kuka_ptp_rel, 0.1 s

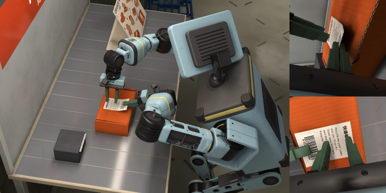R joints 140 10 -94 64 111 -83 -35, 615 2 910, 1 25 -97, 100 -2 0, 30. L joints 143 11 -110 123 33 -95 28, 543 4 894, 92 -3 -38, -38 0 -93, 0. Torso joints 264. Base. Camera 358 1262 2213, 6 -71 -70, -99 -14 6

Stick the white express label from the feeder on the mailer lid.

R: PTP_REL {A1 -0.67, A2 -0.17, A3 -0.11, A4 0.07, A5 -0.51, A6 0.52, A7 0.11}
L: PTP_REL {A1 -0.08, A2 0.03, A3 -0.08, A4 -0.02, A5 -0.12, A6 0.05, A7 0.04}
